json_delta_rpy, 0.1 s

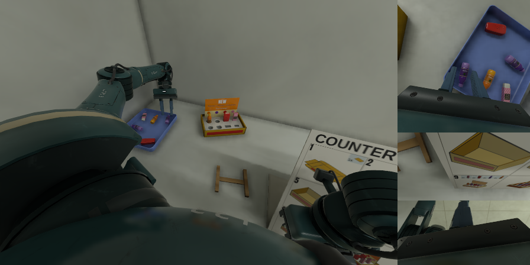R 269 -68 91, 0 0 -100, 54 -84 0, 0. L 407 560 57, -34 -33 -88, -69 72 0, 34. Base. Head 42 44. Camera 91 55 462, 54 48 -69, 67 -74 0

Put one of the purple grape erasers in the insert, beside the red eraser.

{}
